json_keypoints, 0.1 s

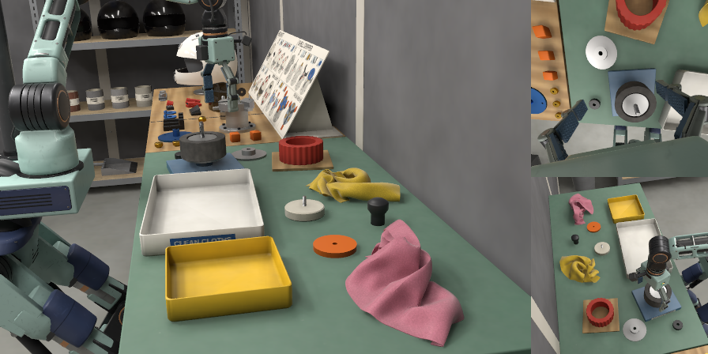R 443 182 161, 1 1 -100, 37 -93 -1, 138. Base. Camera 378 -1388 480, 11 94 -31, 99 -12 -4
{"arm": {"points": [442.1, 180.9, 281.1, 414.4, 255.5, 161.5, 472.3, 108.8, 160.6]}, "base": [0.0, 0.0, 0.000]}

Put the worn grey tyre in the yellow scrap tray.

{"arm": {"points": [408.7, 149.7, 279.1, 381.0, 223.9, 159.3, 436.4, 76.2, 158.8]}, "base": [0.1, 0.0, 0.000]}
